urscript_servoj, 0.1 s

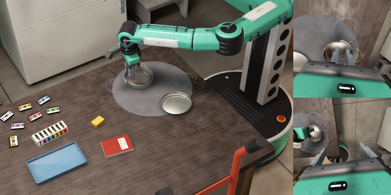R joints 107 39 -94 88 -77 98 -131, 638 -228 258, 0 0 -100, 0 -100 0, 110. L joints 87 5 -93 58 94 -83 39, 708 -31 64, -3 -8 -100, -22 -97 9, 22. Torso joints 583. Camera 1527 1211 1393, -42 -57 -71, -80 60 -2
servoj([1.8718, 0.6884, -1.6351, 1.5312, -1.3454, 1.7054, -2.2903]) # right
rq_move(0) # right
servoj([1.5233, 0.0944, -1.6189, 1.0096, 1.6326, -1.4503, 0.6866]) # left
rq_move(204) # left
set_torso([0.583])

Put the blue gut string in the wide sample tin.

servoj([1.8741, 0.6880, -1.6342, 1.5311, -1.3434, 1.7078, -2.2899]) # right
servoj([1.5308, 0.0067, -1.6591, 0.7766, 1.6202, -1.4772, 0.5460]) # left
set_torso([0.581])
